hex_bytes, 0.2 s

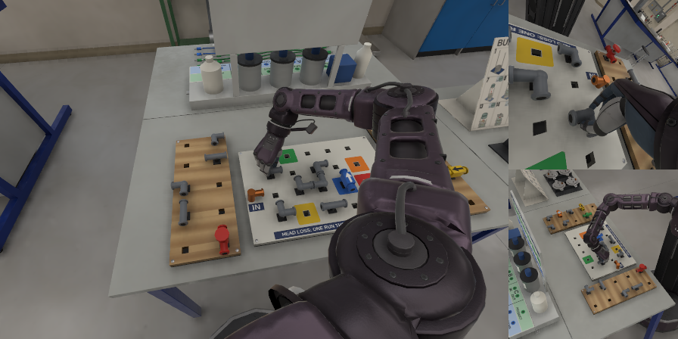R 48 533 419, 4 100 6, -59 7 -81, 13, tips 13 20 105, 13 54 105, 5 37 60, -8 34 52, -18 34 47. Base. Head -40 52. Camera 564, 0 78 62, 100 0 0

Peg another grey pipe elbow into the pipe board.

8087FB802800800800C657FF79F8037FF85B805800800800800800800800800800800800800800800
